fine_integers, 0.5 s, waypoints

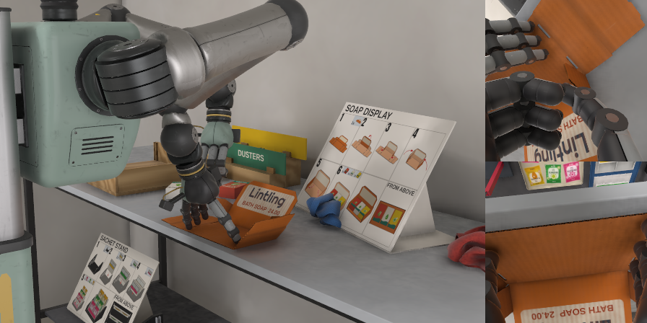R 393 9 21, 42 5 -91, 0 100 6, 126, tips 0 -77 144, 23 77 146, 0 74 147, -23 74 147. L 467 109 92, -20 -18 -96, 72 63 -27, 0, tips 0 0 145, 23 -11 108, 0 -11 108, -23 -11 108. Base. Camera -469 -1184 453, 61 77 -19, 79 -62 0
39257,898,2051,201,27108,746,12610,0,-7710,14408,2303,7672,14555,0,7409,14650,-2303,7359,14674,46692,10879,9194,-12388,-27390,3854,0,0,-34,14509,2303,-1099,10798,0,-1113,10793,-2303,-1085,10826,0,0,0

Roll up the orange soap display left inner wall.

39398,816,1091,208,27100,807,11870,0,-7014,14710,2303,6576,14990,0,7401,14656,-2303,7325,14677,49023,17629,7552,-19003,-21316,3978,0,0,15,14528,2303,-1110,10790,0,-1097,10775,-2303,-1096,10818,-4,-1,0
